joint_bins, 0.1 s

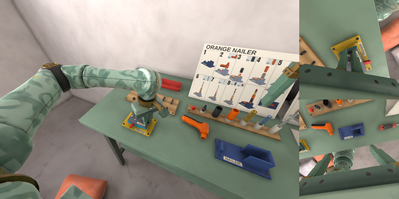R joints 131 43 -87 104 -115 134 -165, 469 -199 279, -1 -1 -100, 0 -100 1, 110. L joints 97 42 -87 117 120 -110 -17, 458 156 47, 0 0 -100, -78 62 0, 12. Torso joints 211. Base. Head 24 43. Camera 200 33 448, 67 29 -69, 40 -92 0

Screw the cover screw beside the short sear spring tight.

128 128 128 128 128 128 128 255 134 127 122 127 127 134 167 27 128 128 128 128 128 128
